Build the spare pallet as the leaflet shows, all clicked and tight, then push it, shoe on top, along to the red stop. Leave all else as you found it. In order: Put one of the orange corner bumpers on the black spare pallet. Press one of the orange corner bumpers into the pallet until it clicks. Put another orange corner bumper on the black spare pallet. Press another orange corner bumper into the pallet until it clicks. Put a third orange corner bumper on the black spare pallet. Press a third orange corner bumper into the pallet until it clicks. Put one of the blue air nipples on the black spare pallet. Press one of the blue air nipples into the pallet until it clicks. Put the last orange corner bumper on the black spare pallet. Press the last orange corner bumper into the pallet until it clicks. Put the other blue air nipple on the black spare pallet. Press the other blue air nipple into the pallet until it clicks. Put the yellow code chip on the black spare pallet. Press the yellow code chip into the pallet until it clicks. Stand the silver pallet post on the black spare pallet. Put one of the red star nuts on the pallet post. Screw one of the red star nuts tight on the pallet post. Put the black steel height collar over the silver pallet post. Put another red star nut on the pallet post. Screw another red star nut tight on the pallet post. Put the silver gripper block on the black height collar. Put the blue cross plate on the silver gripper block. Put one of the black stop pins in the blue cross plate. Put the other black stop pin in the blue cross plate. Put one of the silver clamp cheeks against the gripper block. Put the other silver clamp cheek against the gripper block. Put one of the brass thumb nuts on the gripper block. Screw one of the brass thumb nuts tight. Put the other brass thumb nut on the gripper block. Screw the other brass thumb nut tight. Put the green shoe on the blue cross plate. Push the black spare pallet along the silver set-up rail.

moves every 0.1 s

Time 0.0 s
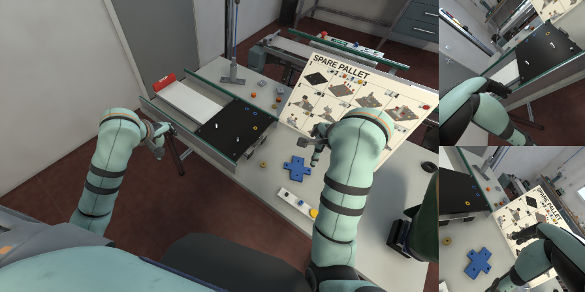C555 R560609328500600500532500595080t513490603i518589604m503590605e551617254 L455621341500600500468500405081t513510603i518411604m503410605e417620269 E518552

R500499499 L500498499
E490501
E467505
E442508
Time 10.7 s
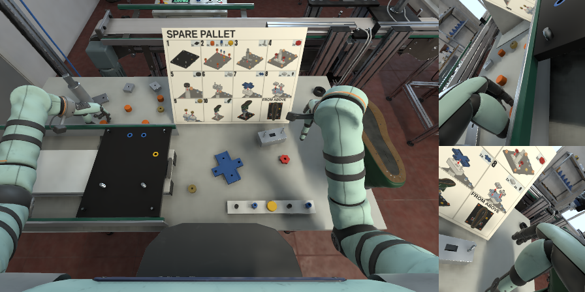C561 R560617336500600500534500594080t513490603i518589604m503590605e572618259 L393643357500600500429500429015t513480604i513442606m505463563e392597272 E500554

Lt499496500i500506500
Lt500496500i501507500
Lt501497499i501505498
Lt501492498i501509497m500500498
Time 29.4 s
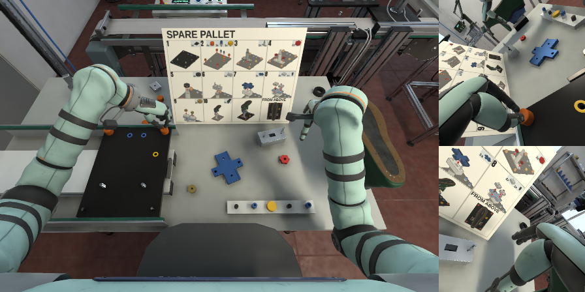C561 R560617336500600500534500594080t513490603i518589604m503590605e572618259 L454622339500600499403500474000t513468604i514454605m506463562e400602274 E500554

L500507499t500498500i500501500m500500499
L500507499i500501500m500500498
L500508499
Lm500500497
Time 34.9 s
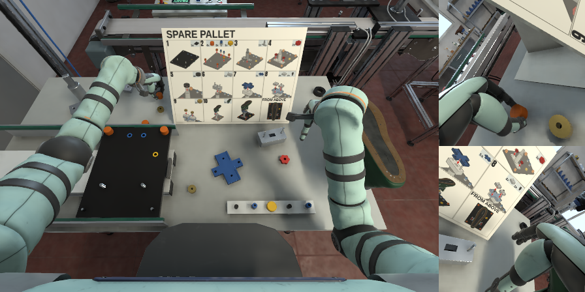C561 R560617336500600500534500594080t513490603i518589604m503590605e572618259 L440639387500600500450500413009t513476604i513446605m506463555e417591296 E500554

L500469499
L500481499
L500493499
hold
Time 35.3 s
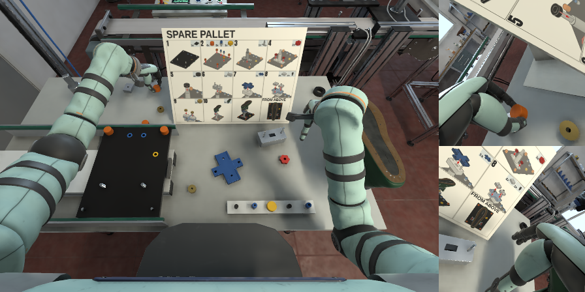C561 R560617336500600500534500594080t513490603i518589604m503590605e572618259 L439630387500600500450500413009t513476604i513446605m506463553e415589296 E500554

hold
hold
R500498499 L501497498
R500494499e500495501 L501493498e502495501
R500486499e500487501 L500486499e503485500
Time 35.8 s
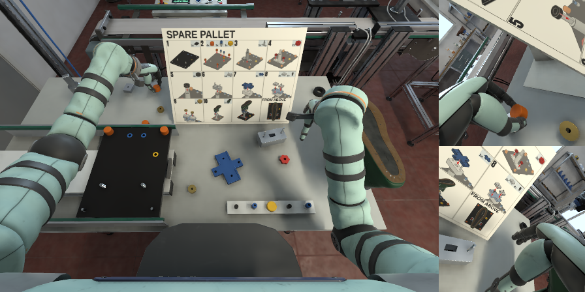C561 R560617336500600500534500594080t513490603i518589604m503590605e572618259 L440629387500600500450500413009t513476604i513446605m506463553e416589296 E500554

R500479498e501479500 L500478499501500500500e504476500
R500475498e500476500 L500473498e505472500
R500473498e499475501 L500473498e505471501
R500476499e501476500 L500477498e506472501
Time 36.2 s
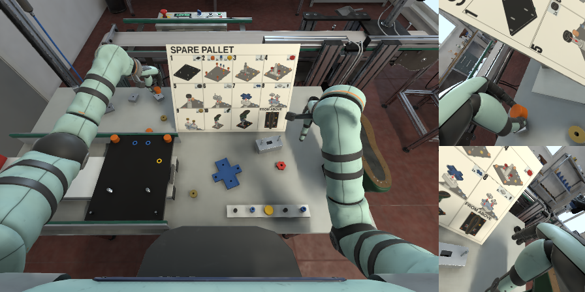C559 R560615340500600500534499594080t513490603i518589604m503590605e571618264 L439627392500600501450501413009t513476604i513446605m506463553e417587300 E500554

R501478500e502476499 L500479499e506473501
R501479500e502477498 L501479499e506473501
R500480499e502477498 L501479499e506473501
R500481499e503477498 L500480498e507473501
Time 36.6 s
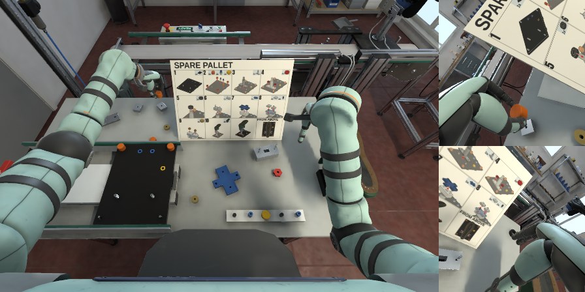C558 R560616344500600500534500594080t513490603i518589604m503590605e572618266 L440629395500600501450501413009t513476604i513446605m506463553e419585303 E500554

R500479499e503477499 L500479498e507473501
R500479499e503477499 L500479499e507473502
R500482499e503478498 L500482499e507473502
R500487499e506479495 L500488498e508475502
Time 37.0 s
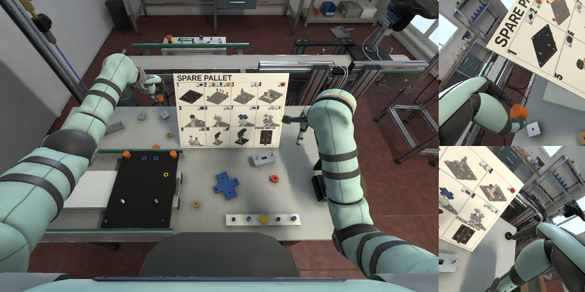C556 R560618347501600500534500594080t513490603i518589604m503590605e573617268 L440630398500600501450501413009t513476604i513446605m506463553e421584306 E500554

R500494499
hold
hold
hold
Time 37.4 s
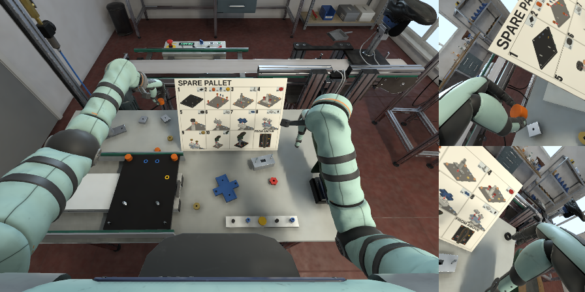C556 R560620348500600500534500594080t513490603i518589604m503590605e574617268 L439633399500600501450500413009t513476604i513446605m506463553e422584307 E500554

hold
L502498485500502500500
L505499470500504500500
L506500459500507500500
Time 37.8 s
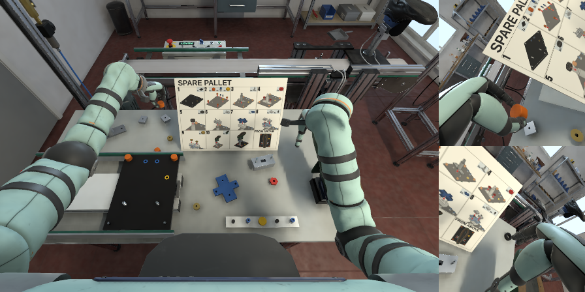C556 R560620347500600500534500594080t513490603i518589604m503590605e574617268 L440633392500600501447500415009t513476604i513446605m506463553e418591301 E500554

L506502452499510500500
L506503450499512499500
L506503450499513499500
L507504450499514500500
